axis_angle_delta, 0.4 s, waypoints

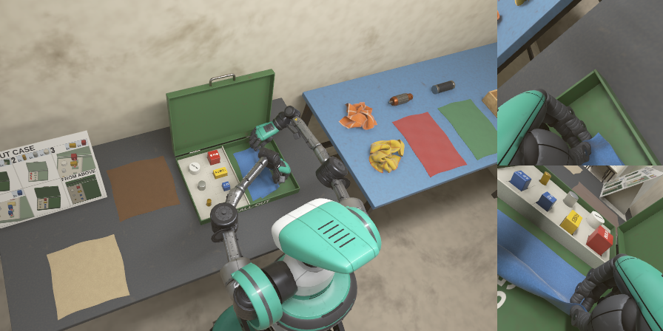R 642 -247 45, 3 19 -98, 16 97 19, 0, tips 16 48 121, 21 61 124, 4 62 124, -12 59 122, -27 61 109. L 457 -217 47, 2 18 -98, 14 97 18, 0, tips 16 -45 121, 21 -58 126, 5 -55 124, -12 -52 122, -27 -54 109. Base. Camera -186 559 1637, 40 -37 -83, -54 -84 12

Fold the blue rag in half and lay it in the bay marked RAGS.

right position: -0.3 -2.0 -1.6; rotation: 0.99 -0.14 -0.02 0.9; thumb: 0.1 0.5 -0.2; index: -0.1 -0.5 -0.1; middle: 0.0 -0.2 -0.1; ring: 0.0 0.0 0.0; little: 0.0 0.0 0.0
left position: -0.4 -2.0 -1.6; rotation: 0.91 -0.42 -0.07 0.7; thumb: 0.1 -0.8 -0.3; index: -0.1 1.1 -0.4; middle: 0.0 0.3 -0.1; ring: 0.0 -0.1 0.0; little: 0.0 0.0 0.0
base: 0.0 0.0 0.0
